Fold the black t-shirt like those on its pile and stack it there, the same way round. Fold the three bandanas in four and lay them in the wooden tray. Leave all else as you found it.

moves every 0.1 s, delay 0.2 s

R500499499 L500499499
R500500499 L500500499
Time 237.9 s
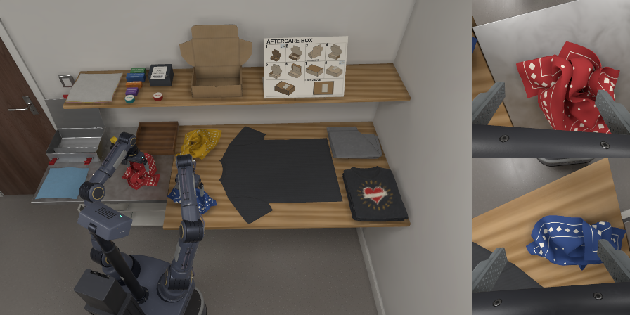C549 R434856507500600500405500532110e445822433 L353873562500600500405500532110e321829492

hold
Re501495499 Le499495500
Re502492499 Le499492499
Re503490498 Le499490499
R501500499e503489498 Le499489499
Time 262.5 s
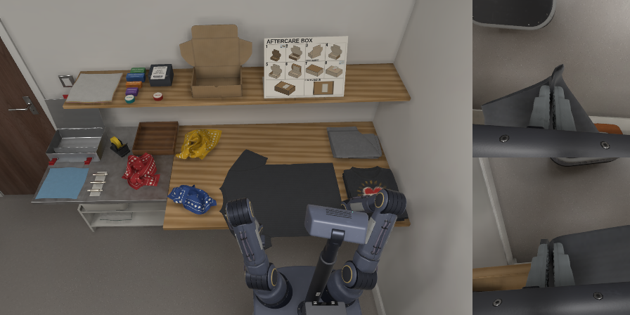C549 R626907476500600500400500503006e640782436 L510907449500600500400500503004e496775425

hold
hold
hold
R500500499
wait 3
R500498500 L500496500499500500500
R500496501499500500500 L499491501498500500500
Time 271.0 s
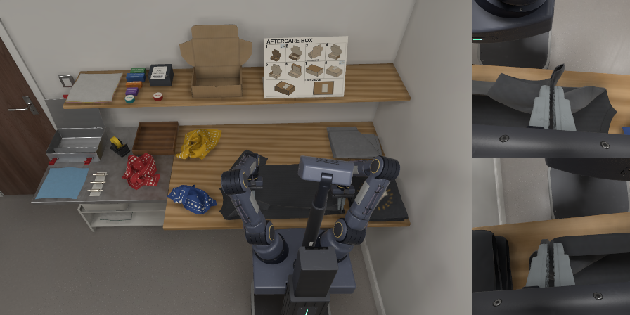C549 R626890499499592462400500502006e644777473 L510868499499592461400500502004e491772458

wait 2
R500500501 L500500503
R500500503499500500500 L499501507499500500500
R499500505 L497502512
R498501507498500499500 L496503517499500500500
R498502509498500499500 L496505521498500499500
R498503511497500499500 L495507524497500499500
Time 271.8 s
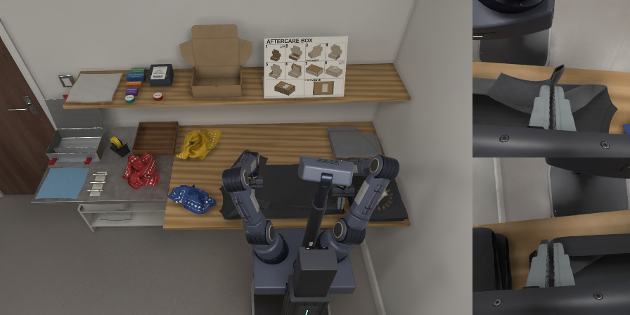C549 R626891501499592461400499502006e644777475 L510868502499592460400500502004e493772462

R498503512497500500500 L494508525
R498503511497500500500 L494508525498500500500
R498504510497500499500 L495509524497500500500
R498504510496500499500 L495511524496500499500
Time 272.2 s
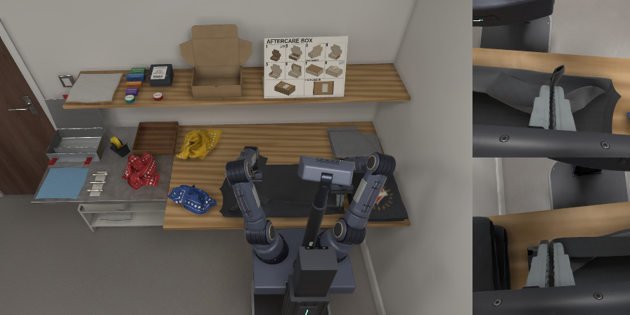C549 R626892506499590457400500502006e643780481 L510871512499590457400500502004e496775474

R498505511496500499500 L495513524496500499500
R498506511496500499500 L495514523496500499500
R498506510496500499500 L495515522496500500500
R498506510496500499500 L495516521497500500500
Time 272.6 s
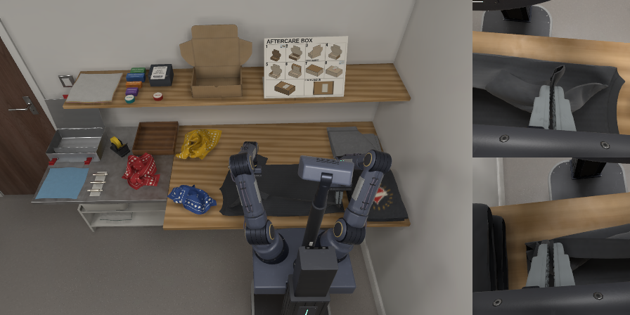C549 R627894511499588452400500503006e643784488 L510876523499588452400500502004e499781488

R499507509496500499500 L496517520497500499500
R499508509496500499500 L496518520496500499500
R498508508496500499500 L496519519496500499500
R498508508496500500500 L496520517496500499500
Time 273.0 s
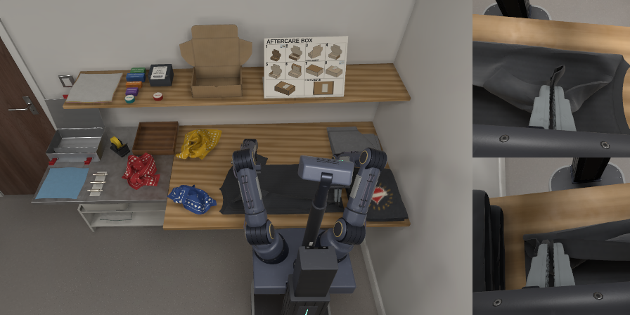C549 R627897515499584446400500503006e641789496 L510883533499585447400500502004e502789500

R499509507496500500500 L496522515496500499500
R499509506496500499500 L497523514496500500500
R499510505495500499500 L497524513495500500500
R499510505495500499500 L497523511495500499500
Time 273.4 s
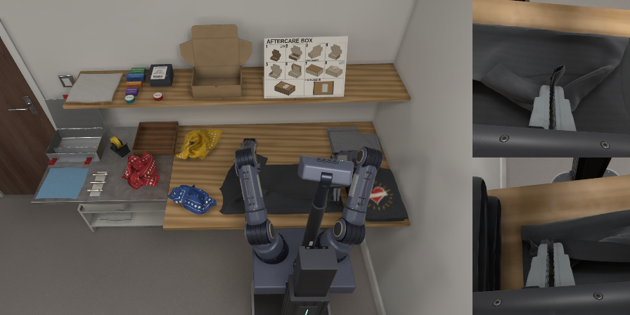C549 R627901519498581441400500503006e641795503 L510892541499581441400501502004e504800511

R500509504496500499500 L498522508496500499500
R500507502497500499500 L499519506497500500500
R500505501 L500514504498501500500
R500504501499499500500 L499509502
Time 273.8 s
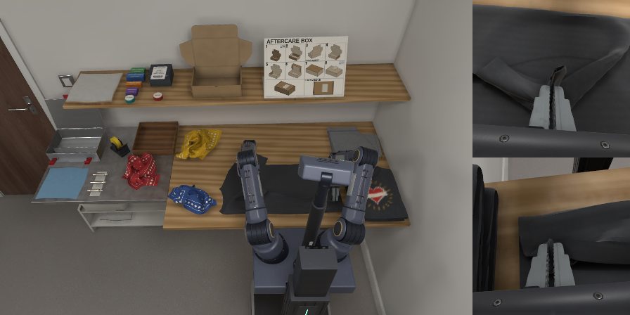C549 R627905522498576435400500503006e640801509 L510902547499576435400500502004e506813520

R500502500499499500500 L499504500500500500500
hold
hold
L500500499
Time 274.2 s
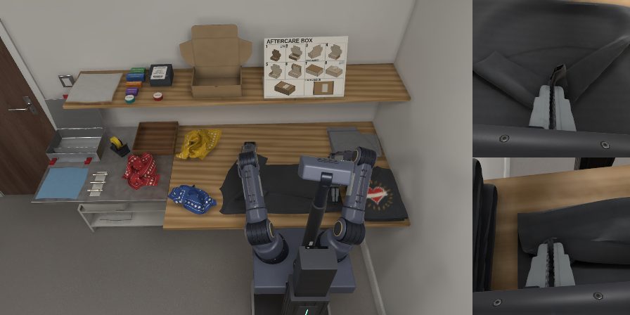C549 R627907522498574433400500502006e639804511 L510906548498575433400500503004e507818522

L500499499
R500498497 L501497497
R501496495 L501493494499500500500
R501493492499500500500 L502489489
R502491490 L503485485499500500500
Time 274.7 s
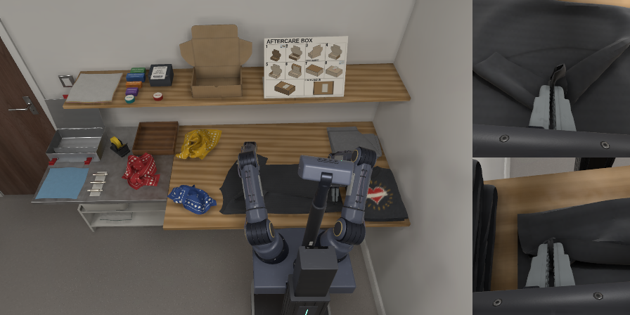C549 R627906522498574433400500502006e639804511 L510906547498575433400500503004e507817522

R503490487499500499500 L504481481499500500500
R503489485499500499500 L505479479498500500500
R503489485498500500500 L505478477
R503489485498501500500 L505478476498500499500
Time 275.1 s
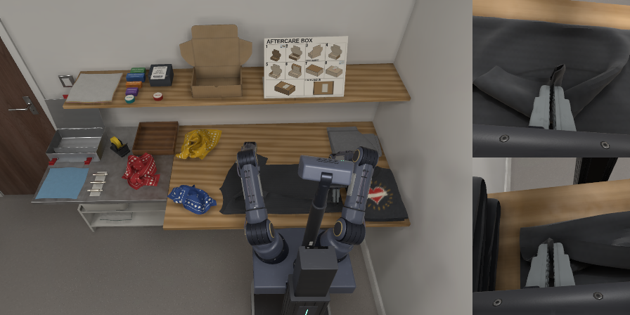C549 R627903517499573432400500502006e640801508 L510899541498574432400500502004e506810518

R503489484 L505478475
R503490485499500499500 L505480475498500500500
R503491485 L505479474
R503492486498500500500 L505480473
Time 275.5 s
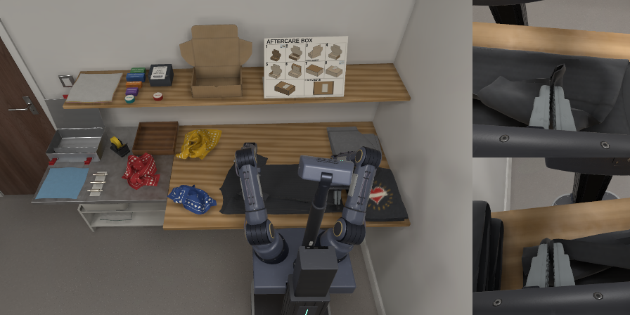C549 R627898511498572431400500503006e640796504 L510890531498572431400500502004e504800511

R502492485 L506480472499500499500
R502493485499500500500 L506481472
R503493485 L506482473498500500500
R503493486499500500500 L505484473498500500500
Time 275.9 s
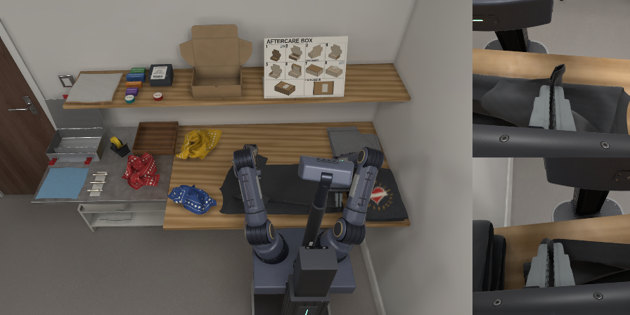C549 R626895505498571429400500503006e641793500 L510882519498571430400500502004e502791502

R503494486497500499500 L505486476497500499500
R502495486495500499500 L504489480495500499500
R501499493495500499500 L502498492495500499500
R500503501495500499500 L499507505495500499500
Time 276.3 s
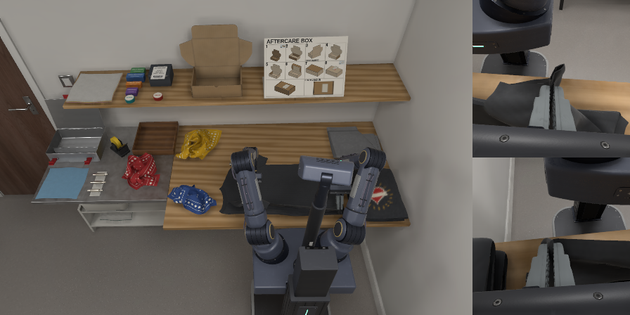C549 R626893499498568427400500503006e642790497 L510876508498569427400500502004e500784494

R499507507496500499500 L496516517495500499500
R499509509496500499500 L495522523496500500500
R498511511496500499500 L495525526496500500500
R498511511496500500500 L495527526497500499500
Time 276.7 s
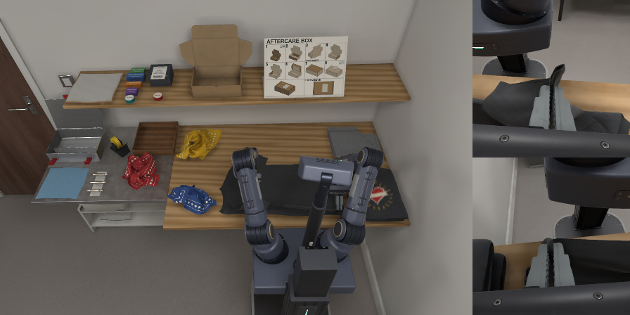C549 R626895500498563422400500503006e641793501 L510880512498562422400500502004e501788499

R498511509496500500500 L495526523497500499500
R499511508497500499500 L496525520497500499500
R499511508497500499500 L497525517497500500500
R499510507497500499500 L497525516497500500500
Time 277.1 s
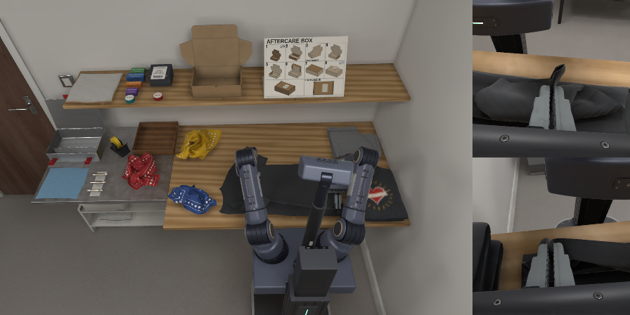C549 R626899505498558419400500503006e640801508 L510891523498558418400500502004e504802513

R499509505497500500500 L497522514497500500500
R499508504498500500500 L498519511498500499500
R499506503499500500500 L498514507
R499504502499500500500 L499509504499500500500
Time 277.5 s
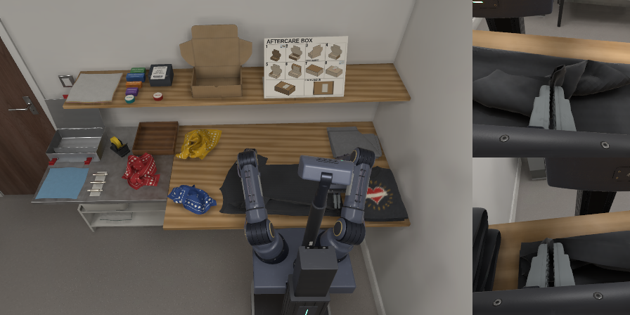C549 R627904508497554416400500503006e639807513 L510902531498554416400500502004e506816521

L500505502
L500501500
hold
hold
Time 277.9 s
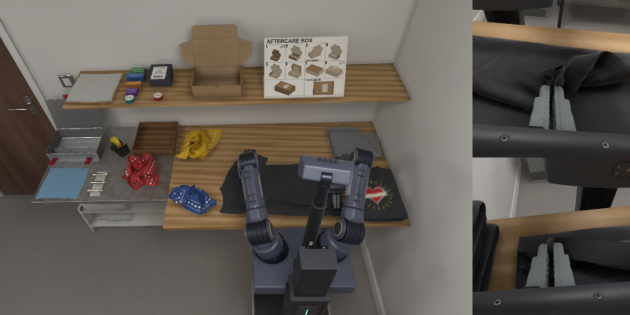C549 R627906509497553415400500503006e639810515 L510905533498553415400500502004e507822524

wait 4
R501498498501499500500 L500496498501500500500
R501496498502499500500 L500492496502500500500
R500494497503500500500 L501486494504500501500
R501492497504500500500 L502481492505500501500
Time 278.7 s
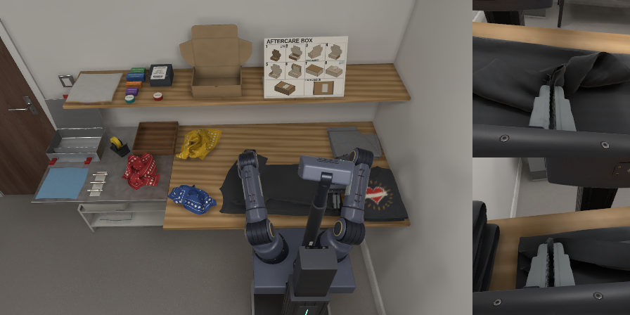C549 R627905509498554416400500502006e639810515 L510904532498553415400500502004e507821524

R501490496506500501500 L502476489506500501500
R501489495507500501500 L502474487506500501500
R501489494507499501500 L503472486507500502500
R501490494506499501500 L503473485506500502500
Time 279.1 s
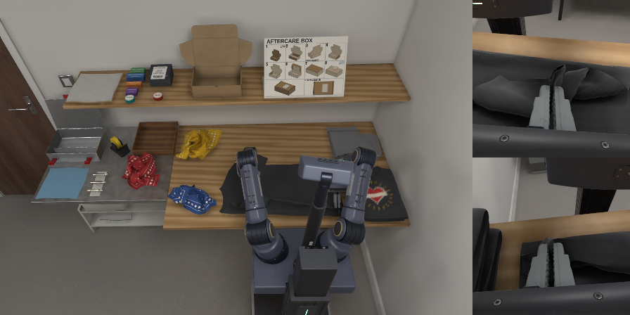C549 R627902508498559420400500502006e639804511 L510896529498560420400500502004e505810518

R501490494506500501500 L503473483506500501500
R501491494505500501500 L503474483505500501500
R502491493505500501500 L504474482505500501500
R502491493505500501500 L504474480505500501500
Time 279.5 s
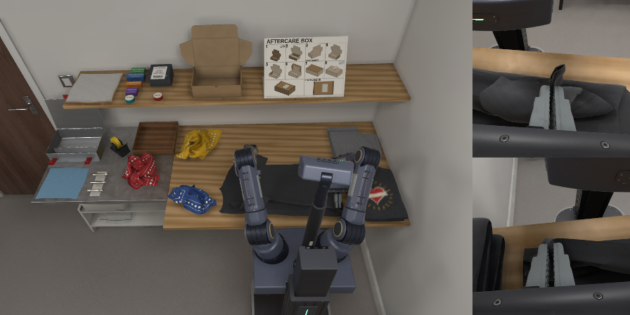C549 R627898506499567426400501502006e640797504 L510885522498567426400500502004e503796507

R501491492505500501500 L504477479505500501500
R501492492505500501500 L504479478505500501500
R502493492505500501500 L504482477505500501500
R502494492506500501500 L505484476505500501500
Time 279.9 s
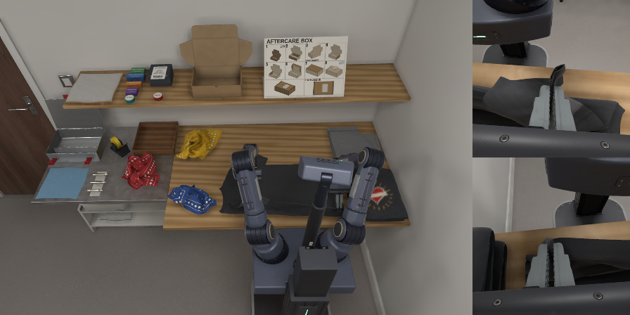C549 R626894503499572431400501502006e641791498 L510875513498573432400500502004e501785494

R502495491506500501500 L506486474505500501500
R501495491506500501500 L506488474505500501500
R501496492505500501500 L505490475505500501500
R501496493504500501500 L504493478504500501500
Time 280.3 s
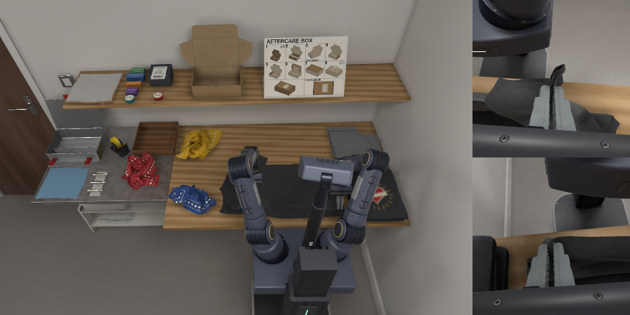C549 R626892499499578437400501502006e642785491 L510868503498578438400500502004e497777480

R501497495503500501500 L503496483503500500500
R501498496502500500500 L502497488502500500500
R501499498501500500500
hold
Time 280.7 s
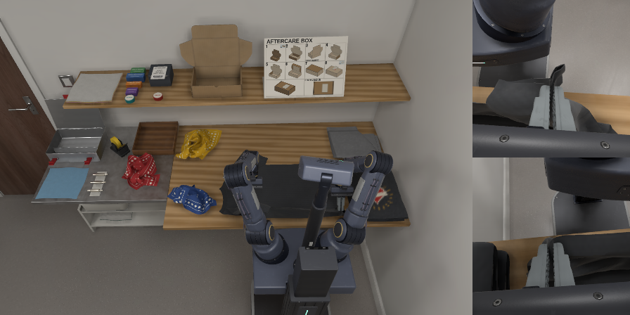C549 R626891497499581442400501502006e643782485 L510866495499582442400500502004e494773467

hold
R500500499
hold
hold
hold
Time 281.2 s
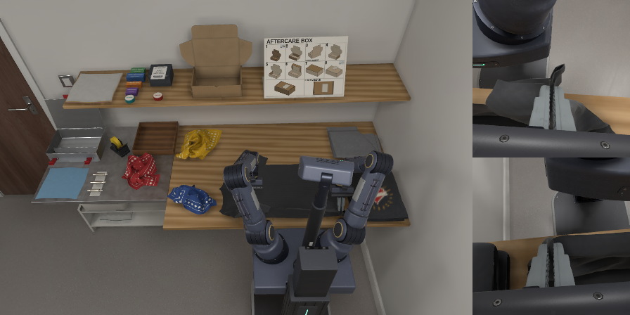C549 R626890497499582442400501502006e643781484 L510866494499582443400500502004e493773465

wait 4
R501500498 L501499495
R501500496499500500500 L502499491499500500500
R501500494498500500500 L503500486498500500500
R501500492496500499500 L503500483496500499500
R502501490495500499500 L504500479495500499500
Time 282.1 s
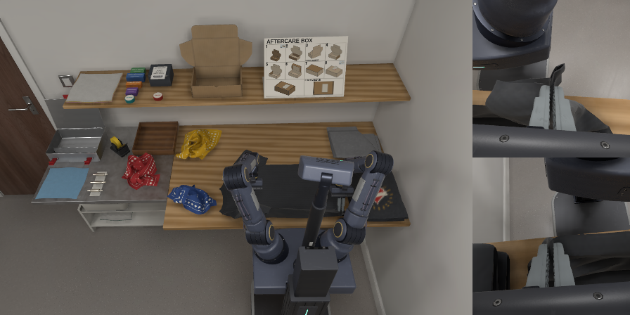C549 R626891496499581442400501502006e643781484 L510866492499582442400500502004e493773464

R502502489495500499500 L505501476494500499500
R502503488495500500500 L505502474494500499500
R502503488494500499500 L505503474494500499500
R502504488494500499500 L505505474494500499500
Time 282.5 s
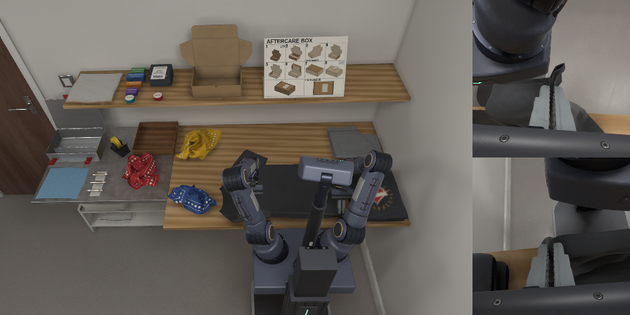C549 R626891492499577437400501502006e643783486 L510866484499577437400500502004e492772462

R502505488495500499500 L505508474494500499500
R503506488495500499500 L505512476495500499500
R503506488495500499500 L505515479495500499500
R502507491495500499500 L503517485495500499500
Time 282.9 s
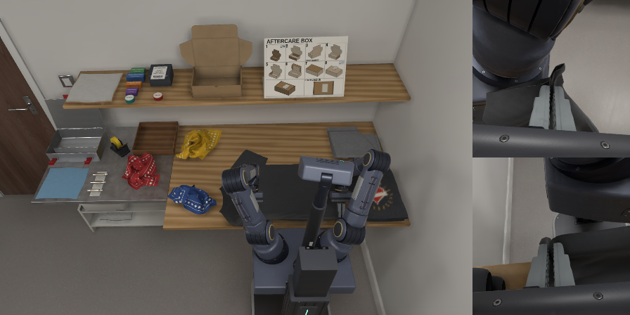C549 R626893487499572430400500502006e643785490 L509868473498571430400500502004e492772460

R501507493496500499500 L502519491496500499500
R501508495 L501519494
R501507496498500500500 L501518496499500500500
R501505497 L500514497499500500500
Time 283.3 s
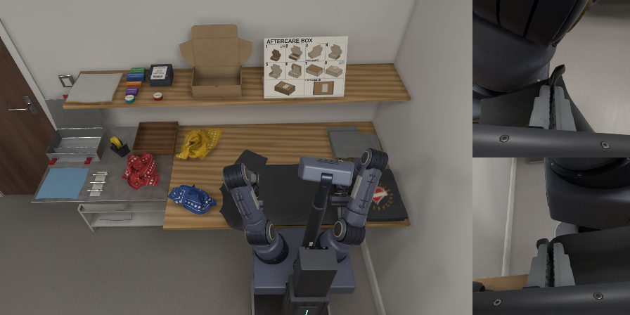C549 R626896484499566425400500502006e642788494 L509876466498566425400500502004e493774468

R500504499 L500510499
R500502499 L500505499
hold
hold
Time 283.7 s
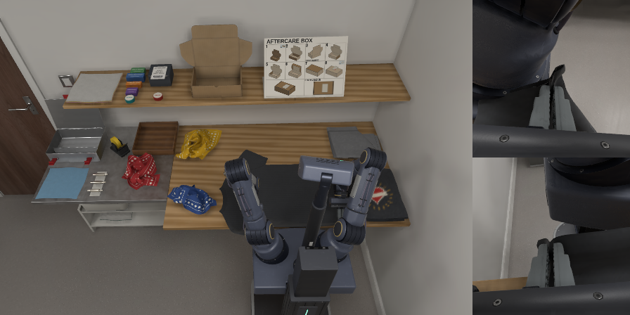C549 R626899483498565424400500502006e642790497 L509882465498564424400500502004e494776475

hold
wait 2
R500498501 L500497502
R500497503 L499494506
R499495505 L498491512
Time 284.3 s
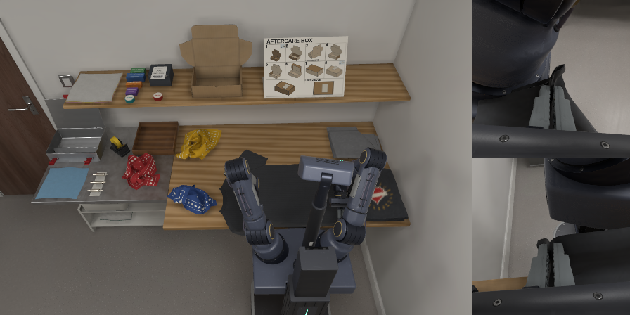C549 R626899483498565424400500502006e642790497 L509883465498565424400500502004e494776476

R498493507499500500500 L497488516499500500500
R498492510 L496486520
R498492513 L495485524
R498493513 L494486526
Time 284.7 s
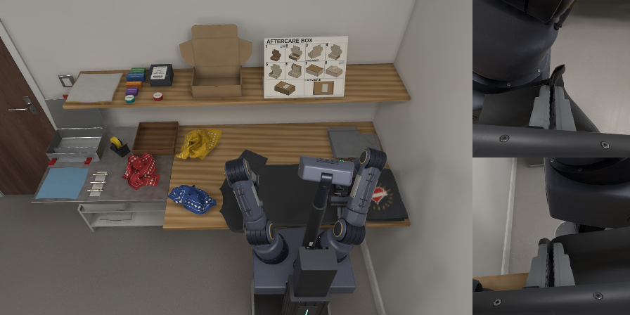C549 R626897485498565424400500502006e642790497 L509879470498565424400500502004e495776475

R498494513499500499500 L494489526
R497494513 L494491527499500500500
R497495514 L494492529
R497496514 L494493529
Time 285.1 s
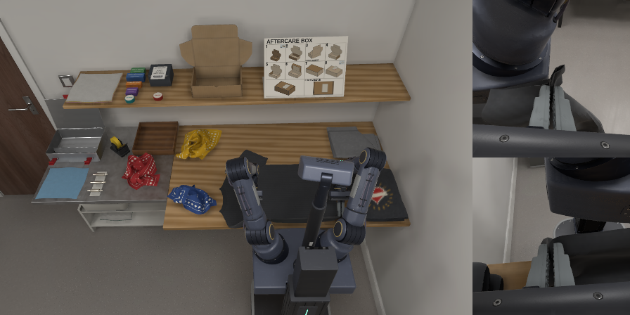C549 R626894491498564423400500502006e642790497 L509874481498564423400500502004e496776478

R498497513499500500500 L494495529499500500500
R498499512 L494498528
R498501511499500500500 L494501528499500500500
R498503510499500500500 L494506527499500500500
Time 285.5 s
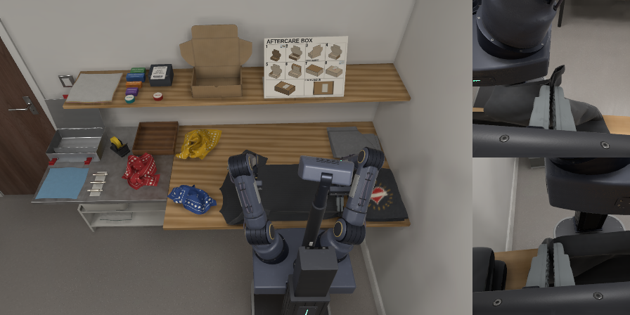C549 R626893497498563422400500502006e641792499 L509871495498563422400500502004e498779485

R499505509498500500500 L494512527498500500500
R499507508498500499500 L494516526
R499509507 L494518525499500500500
R499508506499500500500 L495519523499500499500
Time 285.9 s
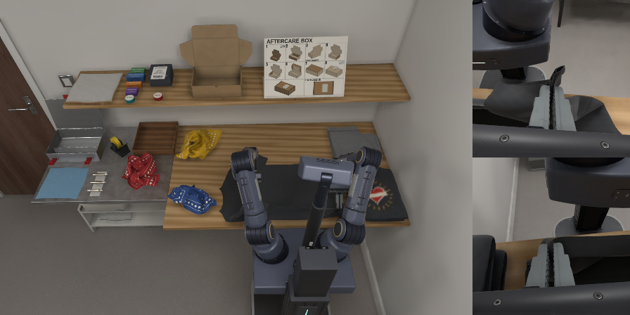C549 R626894502498561421400500502006e640795503 L509873507498561421400500502004e500785495

R499507506499500500500 L495520521499500499500
R499507505498500500500 L496521520499500500500
R499507505 L496523519499500500500
R499508504499500500500 L496525518499500500500
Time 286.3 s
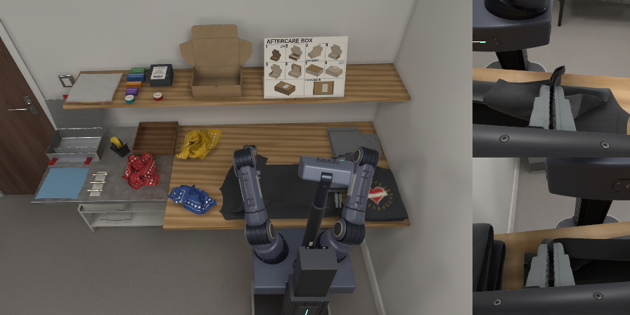C549 R627898506498559420400500502006e640800507 L509881518499559419400500502004e502795507

R499508504499500499500 L496526516499501500500
R499508503498500499500 L497526515499501500500
R499508503 L497526513499500500500
R500508502 L497524511
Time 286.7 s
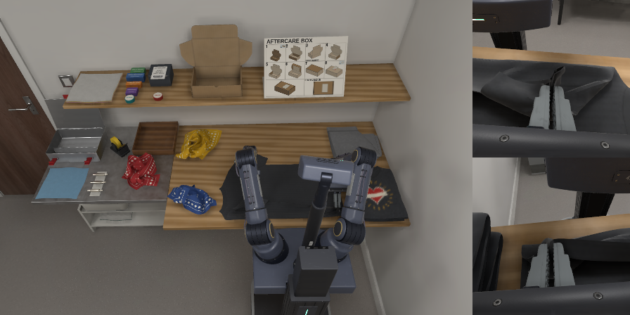C549 R627901508498558418400500503006e639804511 L509892527498557418400500503004e505806516

R500507502500500500500 L498520508499500500500
R500505501 L499514505
R500503500 L499510503
R500501500500500500500 L499505501
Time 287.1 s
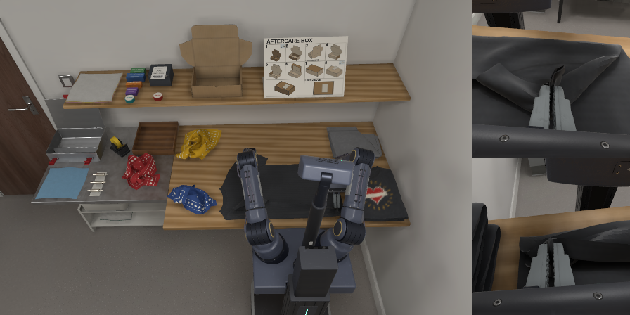C549 R627905509498556417400500503006e638808513 L509902532498556417400500503004e506817522

hold
hold
hold
hold
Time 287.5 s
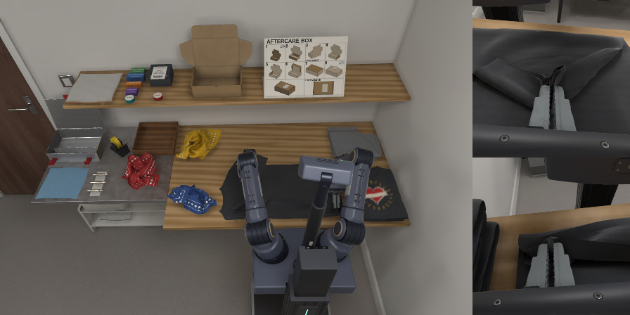C549 R627905510498556417400500503006e638809514 L509905533498555417400500503004e506820523

hold
R501500499500500500506 L500500499500500500510
L500500499500500500504
R500500499500500500516 L500500500500500500517
L500499500
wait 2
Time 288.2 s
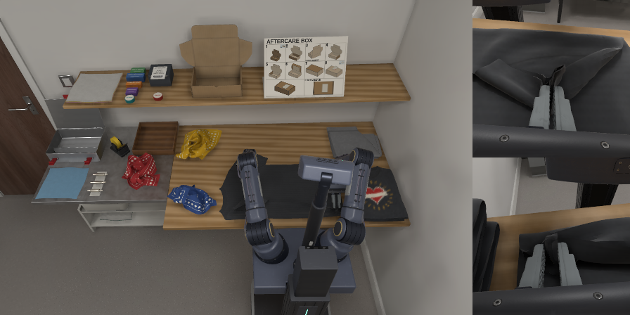C549 R627906510498556417400500503022e638809514 L509905533498555417400500503004e506820523

hold
hold
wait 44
R500499500500500500516 L500499500501500500516
R500498501501500500500 L500498501502500501500
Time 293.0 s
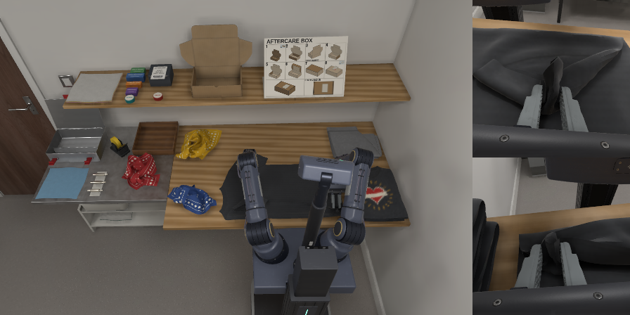C549 R627906510498556417400500503022e638809514 L509905533498555417400500503021e506820523

R498492509504500501520 L498492509504500501521
R496482520506499502500 L496483521506500501500
R493477529508499502505 L495479529508499501505
R492479531510500502500 L494481530510499502500
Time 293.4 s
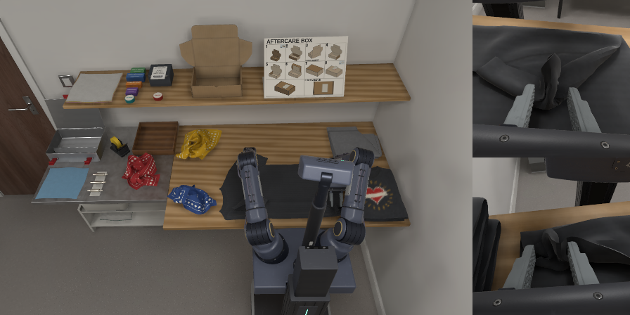C549 R627903513498559419400500503042e638808513 L509903536498559419400500503042e506819523

R493484531512500502500 L494484529512500503500
R494487528514500502500 L495487527514500503500
R494489527515500503500 L495489526515500503500
R494490528516500503500 L495490525516500503500
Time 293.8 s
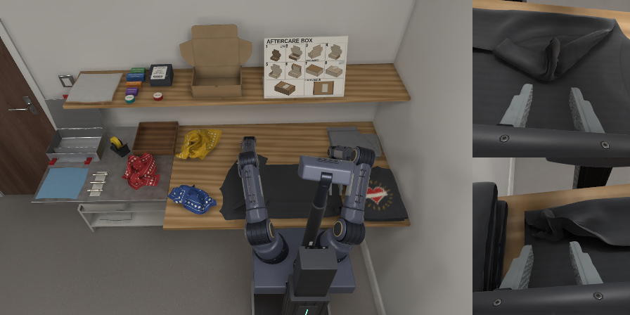C549 R626895527499571429400500502044e637802510 L510895550498571430400500502044e507817522

R494492528515500503500 L495491525516500503500
R494493527515500503500 L495493524516500503500
R494495526515500503500 L495494522515500503500
R495496522513500502500 L496496518513500502500
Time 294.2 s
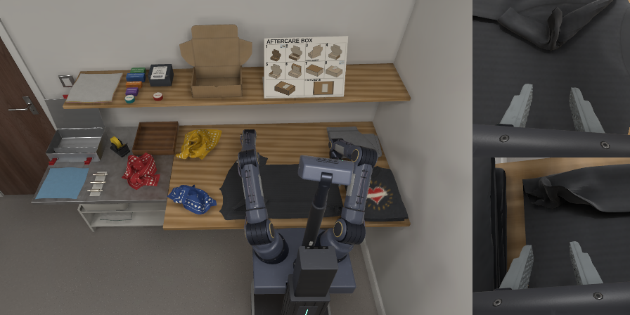C549 R626892539499585447400500502044e637798506 L510892561499585448400500502044e507812519

R496497517510500502500 L497498514510500502500
R498499512508500501500 L498499510507500501500
R499499507505500501500 L499499506505500501500
hold
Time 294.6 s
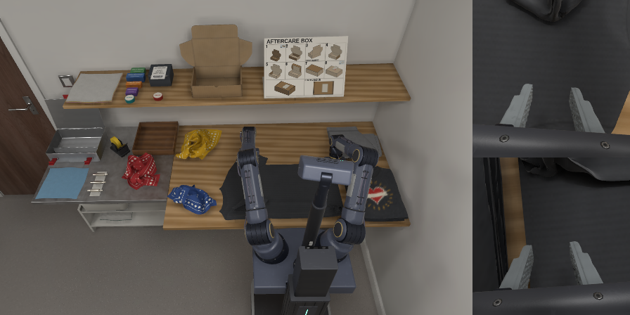C549 R626890548499593463400500502044e637795504 L510890569499593463400500502044e506808517

hold
R500500499
hold
R501500497 L501499496500500500497
R502499493501500500500 L502499492
R504499487502500500496 L503498485501500500500
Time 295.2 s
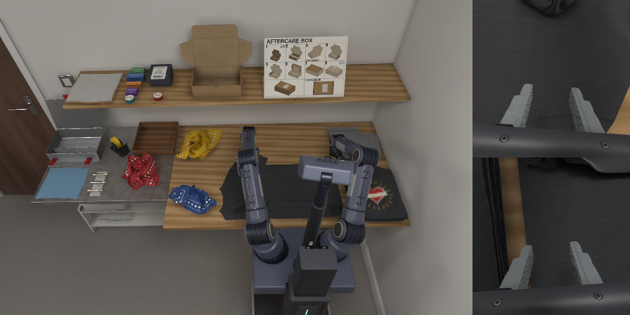C549 R626890550499594466400500502044e637794503 L510890570499594466400500502044e506807516

R505499481502500500500 L505497478503500500500
R506500475503500501491 L506497471503500501493
R507500471503500501500 L507497467503500501500
R508501469504500501496 L508497464503500501495
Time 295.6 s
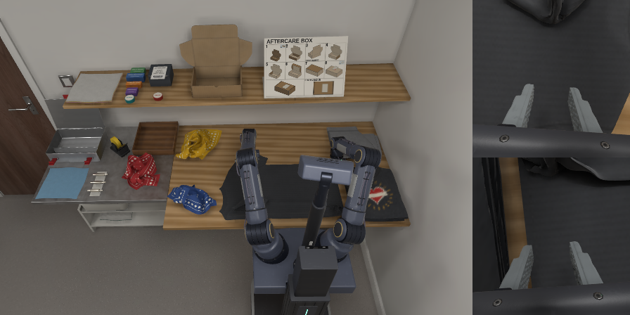C549 R627891545500595467400500502044e638791499 L510890564500595468400500502041e505801512

R508501469504500501500 L507498464504501500500
R508501470503500501496 L507498466503501500495
R508502470503500500500 L507498467503500501500
R508503471504500500495 L507499469503500501496
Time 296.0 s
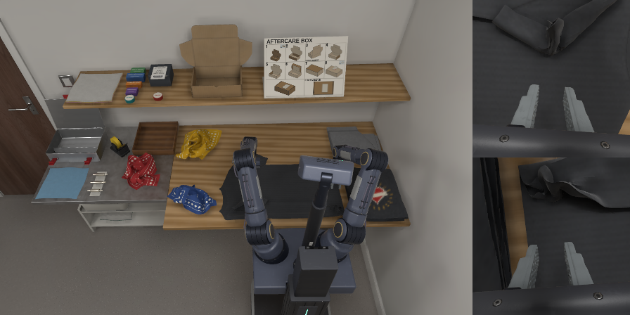C549 R627891532499596473400500502031e641784489 L510889550499596473400500502029e502789500

R507503471504500501500 L507499469504500501500
R507503471503501501496 L507499469504500500495
R507503472503501501500 L507499471503500500500
R507505472503500501500 L506501472502500501500
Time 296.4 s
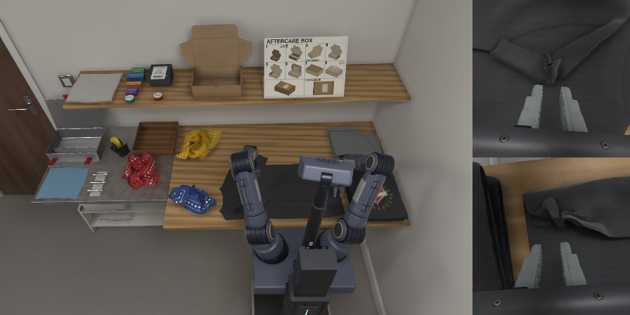C549 R628893519500598478400500502022e643779479 L510889536499598478400500503020e499781489

R507507470 L507504470502500501500
R507511469501500500500 L507511471
R507515471 L506520473
R505519479 L504527481
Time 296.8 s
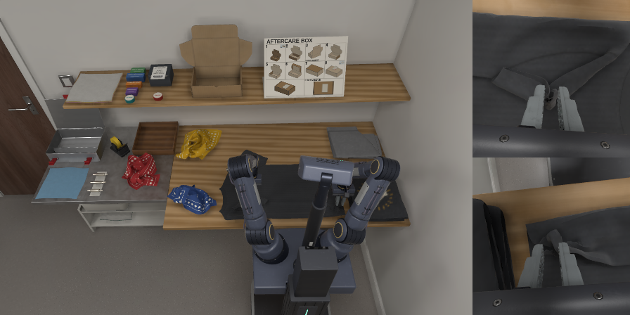C549 R628895507499598482400500503018e644776471 L510890523499598483400500502015e497777479

R503523489 L502532491
R500522499 L500530502
R499518505 L499524510
R498511511 L497515519
